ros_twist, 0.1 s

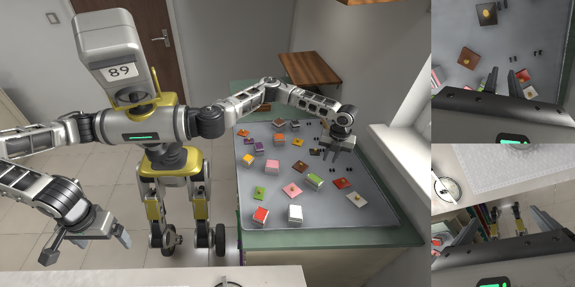R 402 -46 208, 0 0 -100, 0 -100 0, 110. L 18 674 84, 0 0 -100, 44 90 0, 22. Base. Camera 633 293 753, -73 -8 -67, -3 100 -8

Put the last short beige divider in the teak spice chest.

right_twist: {linear: {x: 0.000, y: 0.003, z: -0.001}, angular: {x: 0.00, y: 0.00, z: 0.00}}
right_gripper: {position: 0.110}
left_twist: {linear: {x: -0.007, y: 0.000, z: 0.000}, angular: {x: 0.00, y: 0.00, z: 0.00}}
left_gripper: {position: 0.022}
cmd_vel: {linear: {x: -0.015, y: 0.000}, angular: {z: 0.02}}
